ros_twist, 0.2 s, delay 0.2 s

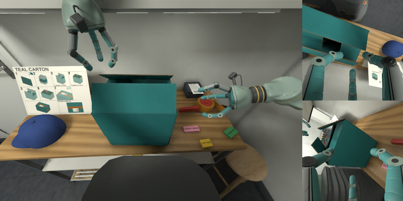R 431 -219 1050, 24 87 -42, -12 -41 -91, 99, tips 0 -57 147, 50 29 146, -50 29 147. L 436 165 1217, 0 -1 -100, -75 66 0, 55, tips 0 36 147, 31 -18 146, -31 -18 147. Base. Head 0 45. Camera 107 4 1374, 71 0 -71, 0 -100 0

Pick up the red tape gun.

right_twist: {linear: {x: 0.000, y: 0.000, z: 0.000}, angular: {x: 0.00, y: 0.00, z: 0.00}}
right_gripper: {position: 0.100}
right_thumb: {thumb_x: 0.000, thumb_y: 0.000, thumb_z: 0.000}
right_index: {index_x: 0.000, index_y: 0.000, index_z: 0.000}
right_middle: {middle_x: 0.000, middle_y: 0.000, middle_z: 0.000}
left_twist: {linear: {x: 0.000, y: 0.000, z: 0.000}, angular: {x: 0.00, y: 0.00, z: 0.00}}
left_gripper: {position: 0.056}
left_thumb: {thumb_x: 0.000, thumb_y: 0.000, thumb_z: 0.000}
left_index: {index_x: 0.000, index_y: 0.000, index_z: 0.000}
left_middle: {middle_x: 0.000, middle_y: 0.000, middle_z: 0.000}
cmd_vel: {linear: {x: -0.012, y: -0.258}, angular: {z: -0.16}}
head: {pan: 0.00, tilt: 0.00}
